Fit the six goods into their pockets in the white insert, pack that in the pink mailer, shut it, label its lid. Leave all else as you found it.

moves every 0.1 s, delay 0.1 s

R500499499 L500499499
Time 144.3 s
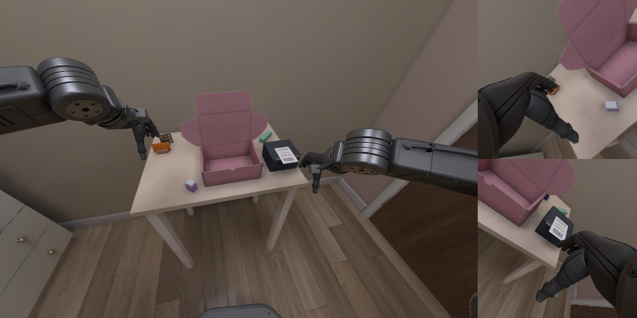C543 R557586330500600500493500600081t513490603i518589604m503590605r489590602l476588586e626542271 L444562338500600500507500400080t513510603i518411604m503410605r489410602l476412586e389519263 E496542

L497500507500501500500
L493501520500502500500
L488502536500504500500
L484503549500506500500
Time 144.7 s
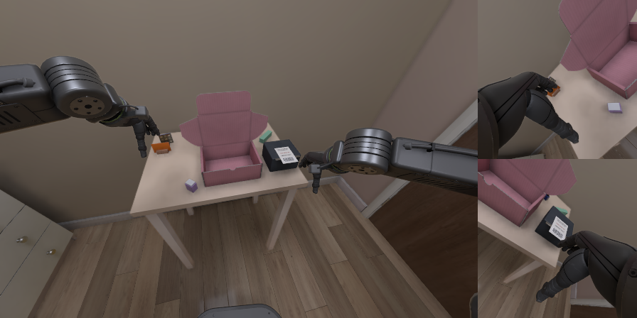C543 R557586330500600500493500600081t513490603i518589604m503590605r489590602l476588586e626542271 L443562342500600499506499400080t513510603i518411604m503410605r489410602l476412586e390519264 E496542

L482503557501507500500e516504528
L480504561501507500500e519505531
L479504562502507500500e522508534
L479503563502507500500e526512538
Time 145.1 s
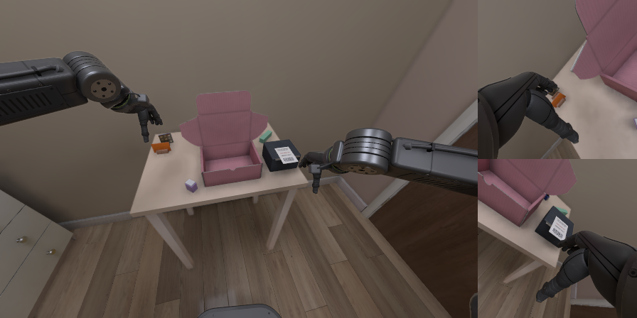C543 R557586330500600500493500600081t513490603i518589604m503590605r489590602l476588586e626542271 L436564363500600499497499400080t513510603i518411604m503410605r489410602l476412586e396521275 E496542

L479504563502507500500e531516541
L479503563502507500500e537519543
L482503556502507501500
L485503546501505501500
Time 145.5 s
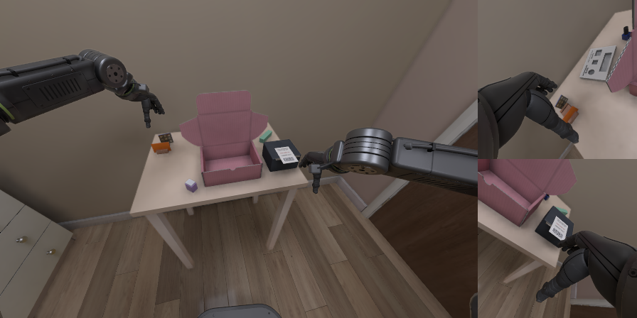C543 R557586330500600500493500600081t513490603i518589604m503590605r489590602l476588586e626542271 L430565382501600499490499401080t513510603i518411604m503410605r489410602l476412586e404525285 E496542

L490503530501504501500
L495502516501502500500
hold
hold
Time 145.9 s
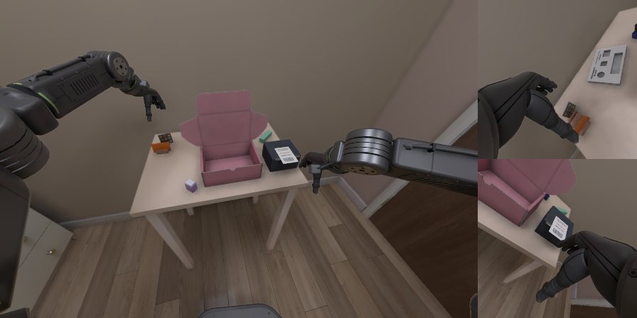C543 R557586330500600500493500600081t513490603i518589604m503590605r489590602l476588586e626542270 L427566392500600499485499401080t513510603i518411604m503410605r489410602l476412586e415530295 E496542

L499499499
hold
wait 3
L500499497
hold
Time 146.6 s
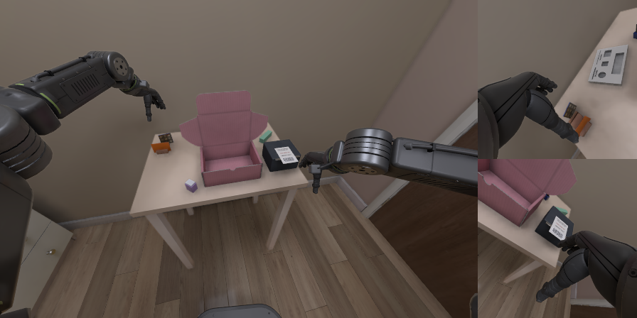C543 R557586330500600500493500600081t513490603i518589604m503590605r489590602l476588586e626542270 L427566392500600500485500401080t513510603i518411604m503410605r489410602l476412586e416531296 E496542

L500499497
hold
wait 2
R500499499 L500498498
R500496499e499496501 L500495498e502496501
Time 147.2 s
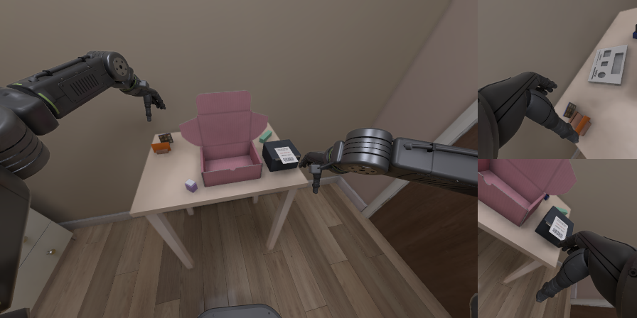C543 R557586330500600500493500600081t513490603i518589604m503590605r489590602l476588586e626542270 L427565392500600500485500401080t513510603i518411604m503410605r489410602l476412586e415530295 E496542

R500491499e499491501 L500491498e502491501
R500486499e499486501 L500486498e502486501
R499481499e499481502 L500481499e502482501
R499476499e499477502 L499476499e502478502
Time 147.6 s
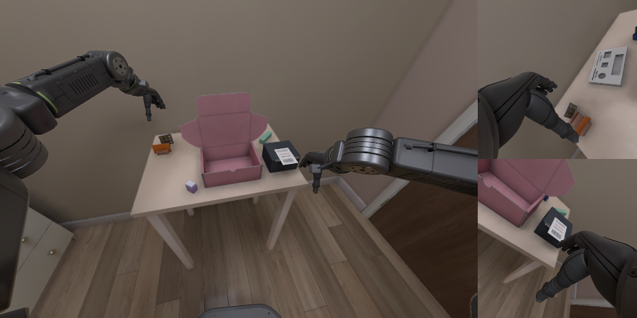C543 R557586330500600500493500600081t513490603i518589604m503590605r489590602l476588586e626541270 L427565392500600500485500401080t513510603i518411604m503410605r489410602l476412586e415529295 E496542

R500472499e499472501 L499472499e502474502
R500468499e499470501 L499468498e502472501
R500464499e499469501 L500464498e504470502
R500466499e499470501 L500466498e503471502
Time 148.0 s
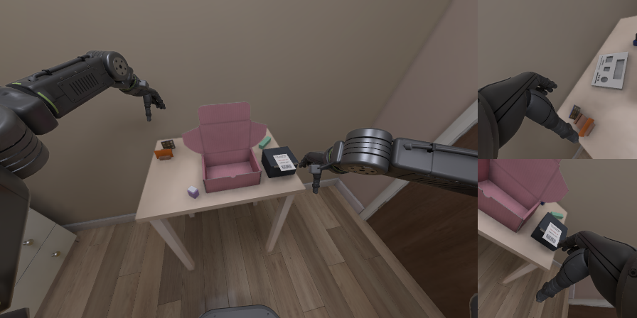C543 R557586330500600500493500600081t513490603i518589604m503590605r489590602l476588586e626541270 L426565392500600500485500401080t513510603i518411604m503410605r489410602l476412586e415529295 E496542

R500467499e499470501 L501468498e503471502
R500470499e499471501 L500470499e502472501
R499471499e499471501 L500471499e502472501
R499470499e499470501 L500469499e503472502
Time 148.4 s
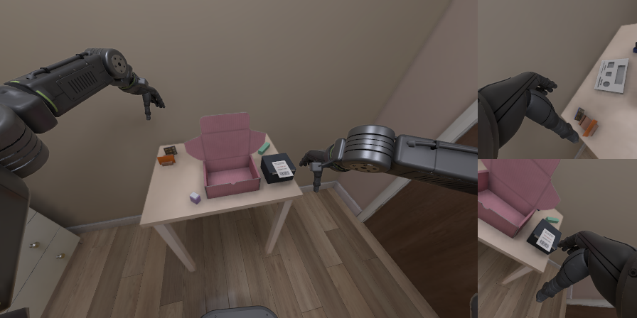C543 R557585330500600500493500600081t513490603i518589604m503590605r489590602l476588586e626542270 L427564392500600500485500401080t513510603i518411604m503410605r489410602l476412586e415529295 E496542

R499469498e499470501 L500469498e502472501
R500471498e499471501 L500470498e502472501
R500471499e500471501 L500471498e502472501
R500471499e499471501 L500471498e502472501
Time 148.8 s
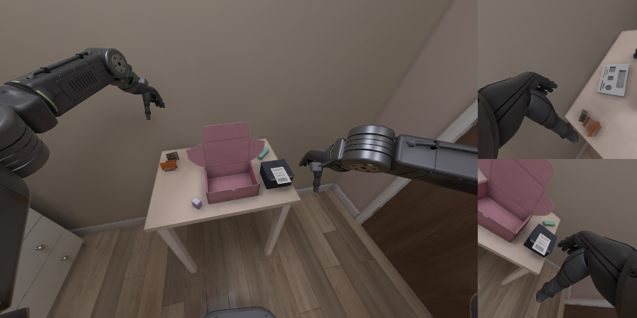C543 R557585330500600500493500600081t513490603i518589604m503590605r489590602l476588586e626542270 L427564392500600500485500401080t513510603i518411604m503410605r489410602l476412586e415530295 E496542

R500471499e499471501 L500471498e502473501
R500471499e499472501 L500471498e502473502
R500470499e499471501 L500470498e502473502
R500470499e499471501 L500470498e503472502
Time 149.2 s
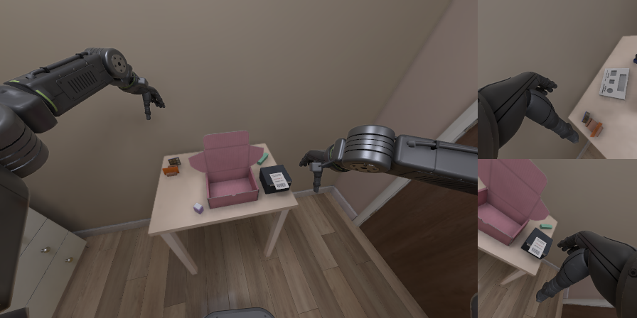C543 R557585330500600500493500600081t513490603i518589604m503590605r489590602l476588586e626542270 L427564392500600500485500401080t513510603i518411604m503410605r489410602l476412586e415529295 E496542

R499471499e499472501 L500472498e503474502
R499475499e499475502 L500475499e502476502
R499473499e499474502 L500473499e502475502
R500472499e500472501 L500472498e502474502
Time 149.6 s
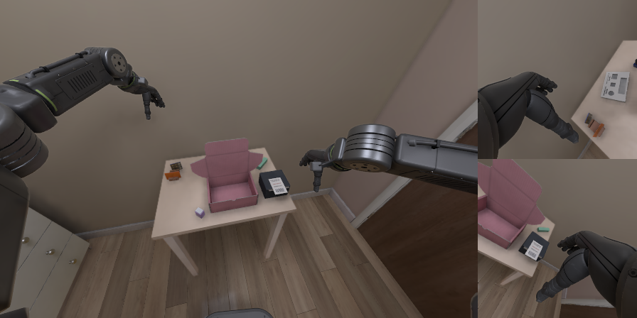C543 R557584330500600500493500600081t513490603i518589604m503590605r489590602l476588586e626541270 L427563392500600500485500401080t513510603i518411604m503410605r489410602l476412586e416529295 E496542

R500472498e500472501 L500472498e502473501
R500472498e500471501 L500471498e502473501
R500470498e499471501 L499470498e503472502
R500470499e499471501 L499470498e502473502
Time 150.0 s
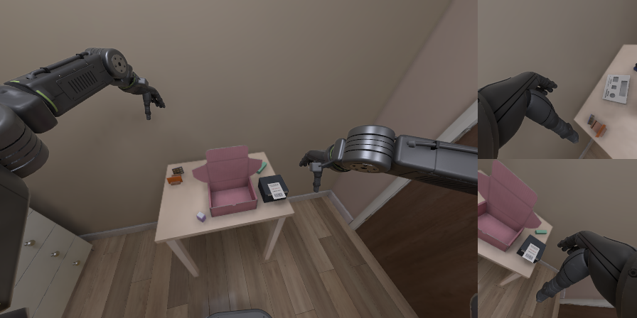C543 R557585330500600500493500600081t513490603i518589604m503590605r489590602l476588586e626542270 L427564392500600500485500401080t513510603i518411604m503410605r489410602l476412586e415529295 E496542

R500471499e499471502 L500471498e502473501
R499471499e499470502 L500471498e502472501
R499471499e499471502 L500472498e502472501
R499473499e499472502 L500474498e501473501
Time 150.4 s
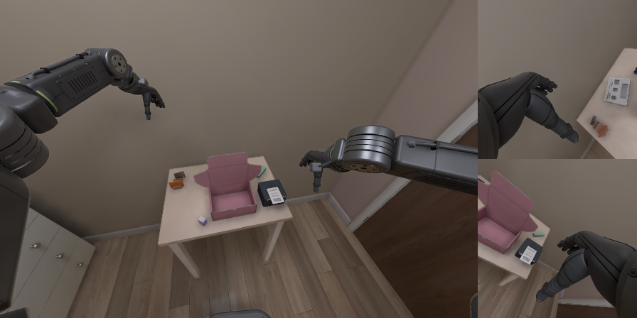C543 R557585330500600500493500600081t513490603i518589604m503590605r489590602l476588586e626542270 L427564392500600500485500401080t513510603i518411604m503410605r489410602l476412586e415530295 E496542

R500478498e499474501 L500477498e501476501
R500483498e500479501 L499482498e501481501
R500488499e500487501 L499488498
R500492499e500494501
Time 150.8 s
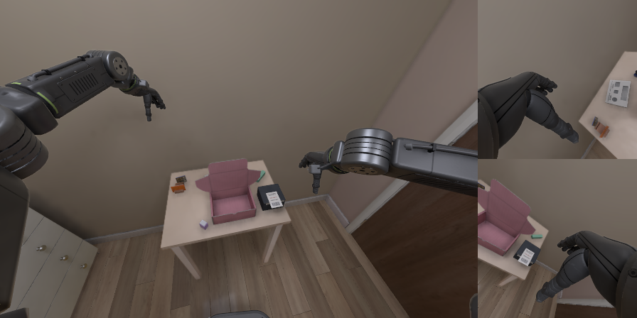C543 R557587329500600500493500600081t513490603i518589604m503590605r489590602l476588586e626542270 L427566392500600500485500401080t513510603i518411604m503410605r489410602l476412586e415530295 E496542

Re498497502
hold
L500498498
hold
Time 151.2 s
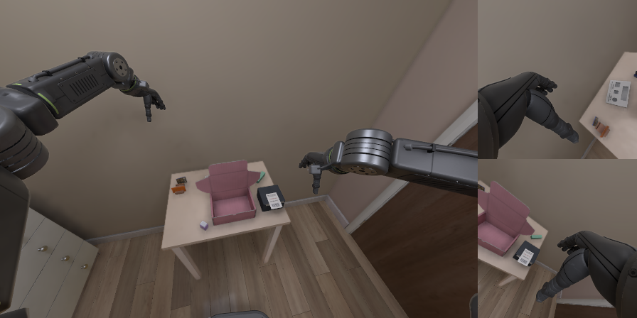C543 R557586330500600500493500600081t513490603i518589604m503590605r489590602l476588586e626542270 L426566392500600500485500401080t513510603i518411604m503410605r489410602l476412586e415530295 E496542

hold
hold
B501500502
B504498508
B508496518
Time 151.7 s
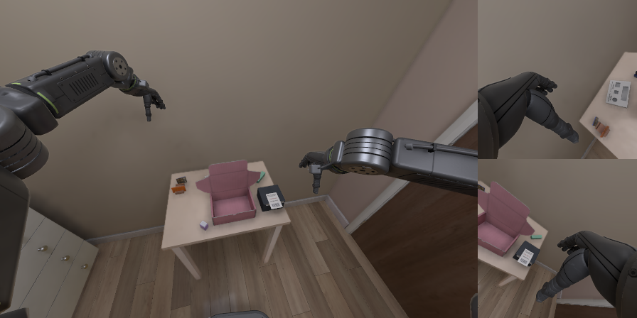C543 R557586330500600500493500600081t513490603i518589604m503590605r489590602l476588586e626542270 L427565392500600500485500401080t513510603i518411604m503410605r489410602l476412586e415530295 E496542

B513494529
B517492539
B521490548
B525489556
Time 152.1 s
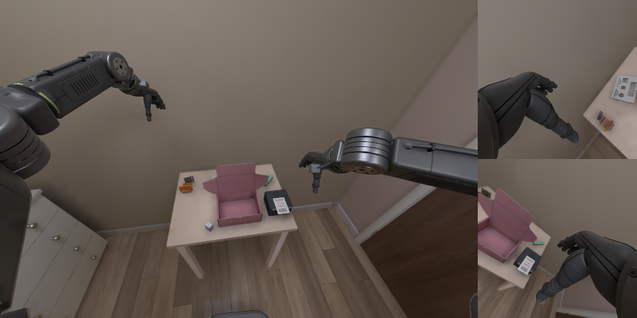C543 R557586330500600500493500600081t513490603i518589604m503590605r489590602l476588586e626542271 L426565392500600500485500401080t513510603i518411604m503410605r489410602l476412586e415530296 E496542

B528488562
B531487568
B533487573
B534486576
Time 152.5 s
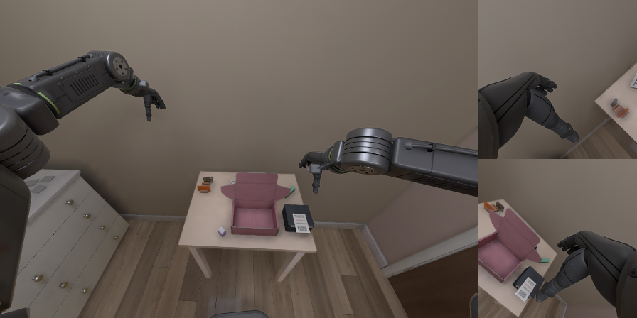C543 R557586330500600500493500600081t513490603i518589604m503590605r489590602l476588586e626542270 L426565392500600500485500401080t513510603i518411604m503410605r489410602l476412586e415530295 E496542

B535486578
B536485579
B535486578
B534486575
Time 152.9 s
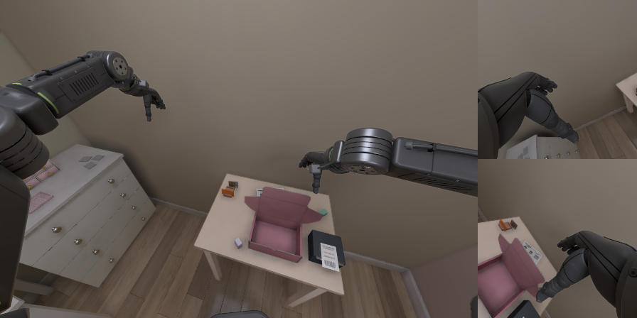C543 R557586330500600500493500600081t513490603i518589604m503590605r489590602l476588586e626542270 L426565392500600500485500401080t513510603i518411604m503410605r489410602l476412586e415530295 E496542

B532487571
B530487567
B527488561
B524489554
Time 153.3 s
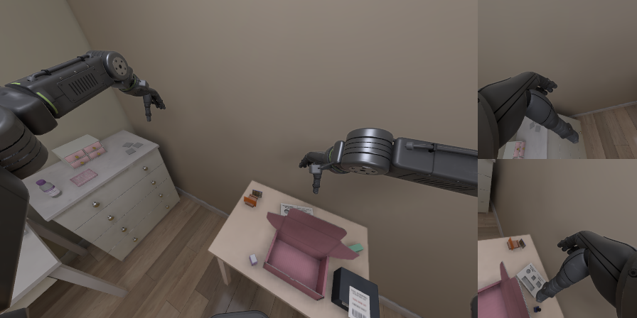C543 R557586329500600500493500600081t513490603i518589604m503590605r489590602l476588586e626542269 L426565392500600500485500401080t513510603i518411604m503410605r489410602l476412586e415530294 E496542

B521491546
B516493536
R499499498 B512495526
B507497517
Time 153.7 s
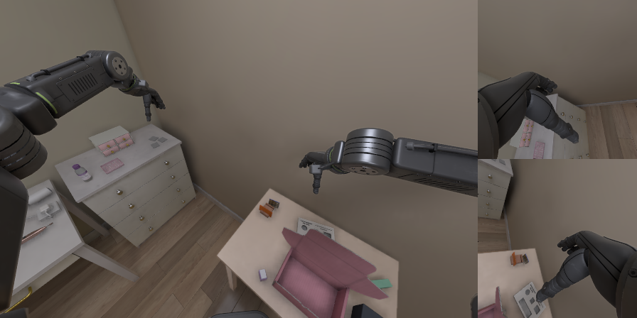C543 R557586329500600500493500600081t513490603i518589604m503590605r489590602l476588586e626542269 L426565392500600500485500401080t513510603i518411604m503410605r489410602l476412586e415530294 E496542

hold
hold
hold
hold
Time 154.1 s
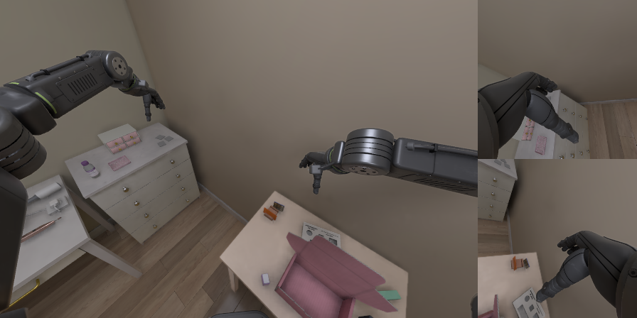C543 R557586329500600500493500600081t513490603i518589604m503590605r489590602l476588586e626542269 L427565391500600500485500401080t513510603i518411604m503410605r489410602l476412586e415530294 E496542

hold
hold
hold
hold
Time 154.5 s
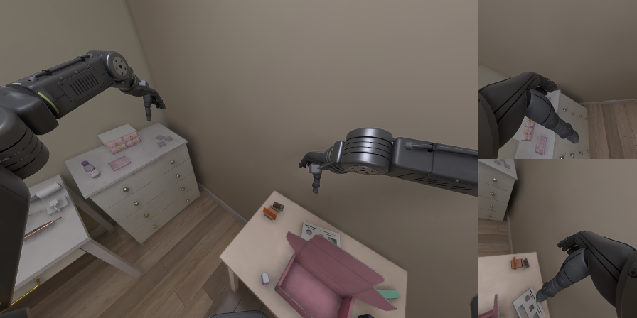C543 R557586330500600500493500600081t513490603i518589604m503590605r489590602l476588586e626542270 L427565392500600500485500401080t513510603i518411604m503410605r489410602l476412586e415530295 E496542

hold
L500499497 E493507
E477525
E460543
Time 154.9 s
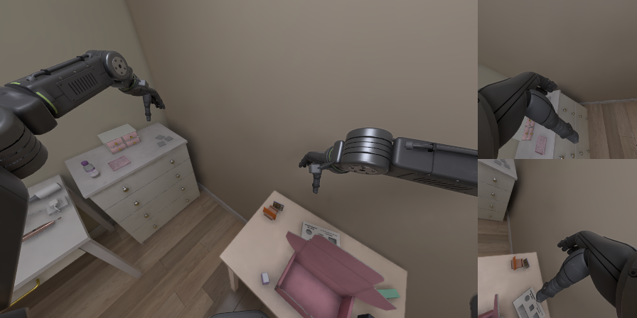C543 R556586330500600500492500600081t513490603i518589604m503590605r489590602l476588586e626542271 L426565391500600500486500401080t513510603i518411604m503410605r489410602l476412586e415530295 E496543

E456548
E468534
hold
hold
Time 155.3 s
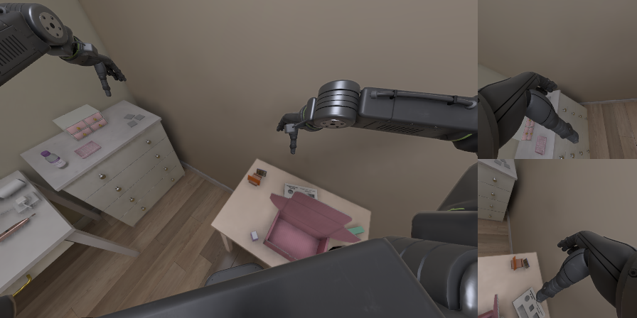C554 R538583340500600500476500597081t513490603i518589604m503590605r489590602l476588586e617538294 L399562379500600500503500400080t513510603i518411604m503410605r489410602l476412586e405526281 E486553

hold
hold
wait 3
Rr500498500
Ri501500500m501500500r500479500l501492504
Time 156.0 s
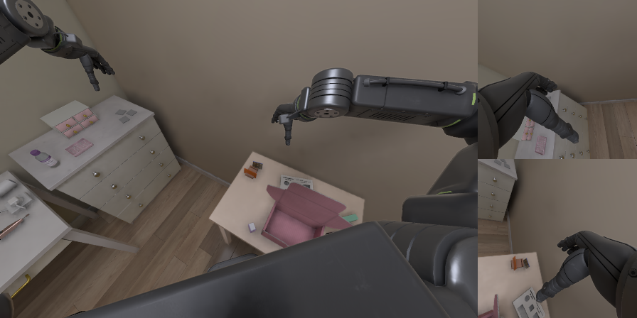C554 R537582341500600500474500597081t513490603i518589604m503590605r489590602l476588586e616538295 L398562378500600500504500400080t513510603i518411604m503410605r489410602l476412586e404526280 E485554

Ri502500500r501454487l503466504
Rm502500500r502451465l506448486
Rr502468455l505457464
Rr501491470l503480464
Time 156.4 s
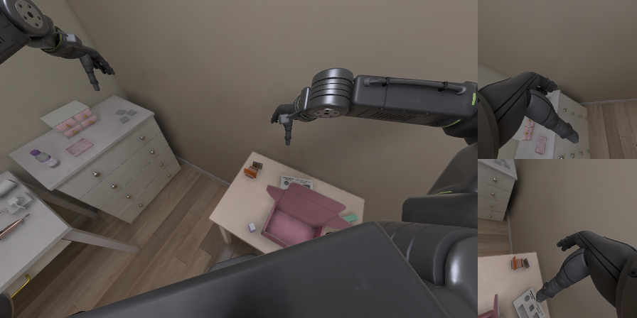C554 R537582341500600500474500597081t513490603i520589604m505590605r491538578l481542582e616538295 L398562378500600500504500400080t513510603i518411604m503410605r489410602l476412586e404526280 E485554

Rr500499487l500498477
Rr500500496l500500494
R501501499500499500500t500503501i500494501m500497500l500501497
R503506499499495500500t500509501i500488501m500491500
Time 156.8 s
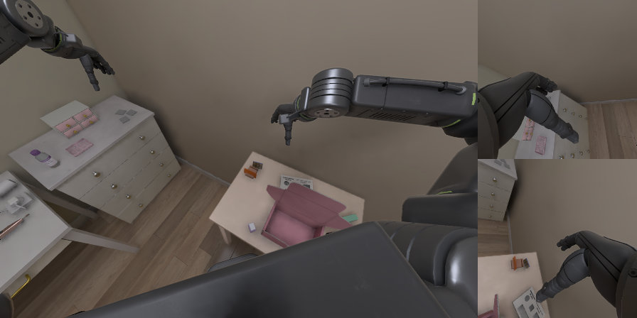C554 R537582341500600500474500597081t513489603i520589604m505590605r491534556l482532552e616538295 L398562378500600500504500400080t513510603i518411604m503410605r489410602l476412586e404526280 E485554

R507512498498489500500t500511501i500486501m500488500
R511519498497483499500t500512500i500489500m500488500
R514523497496479499500t500511500i500490500m500488500
R515526497495478499500t500510500i500496500m500490500
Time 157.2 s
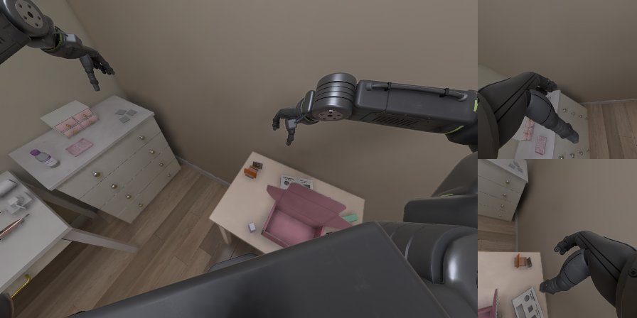C554 R539587341501600497462503592059t513503605i520573606m505576605r491534556l482533551e619540293 L398562378500600500504500400080t513510603i518411604m503410605r489410602l476412586e404526280 E485554

R515526498495477500500i500496500m500495500
R515527498495477500500t500505500
R515527498496476499500t501518497i500490499m500492498r500500498l500500498
R515527498496476499500t500505500i500497500m500497500r500500499l500500499
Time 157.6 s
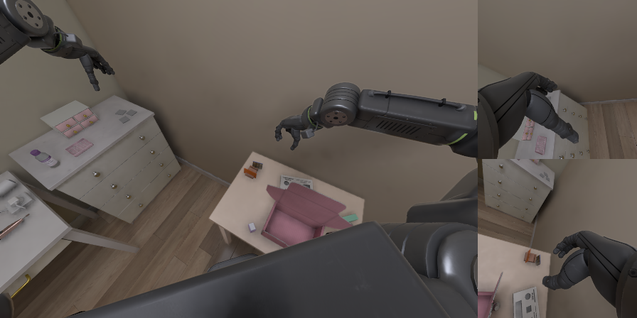C554 R544596340503600491439509579044t513512605i520567606m505569605r491534556l482533550e622544287 L398562378500600500504500400080t513510603i518411604m503410605r489410602l476412586e404526280 E485554

R515527497496476499500t500496500i500502500m500501500
R516526496496476500500m500503501r500500501
R517526496496476500500l501500501
R518526495496476499500
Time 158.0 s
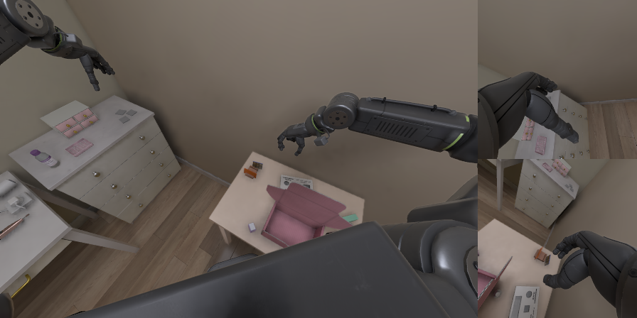C554 R550605339507599488420513558042t513512604i520567605m505567605r492534555l482533550e623546285 L398562378500600500504500400080t513510603i518411604m503410605r489410602l476412586e404526280 E485554

R518526494496476499500
R519525493496476500500
R519525492497476500500
R520525491497476500500
